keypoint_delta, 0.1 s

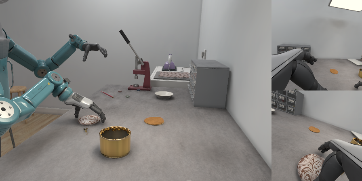R -195 343 877, 18 91 36, 94 -5 -33, 96, tips 15 -21 118, 21 114 120, 4 115 120. L -231 108 1208, 20 60 -77, -96 27 -4, 96, tips 15 12 123, 21 -106 124, 4 -106 125. Camera 1120, 0 24 97, 100 -2 0

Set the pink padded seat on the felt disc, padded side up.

R499505500505500498496500501t500497498i500497501m500498501 L500500500
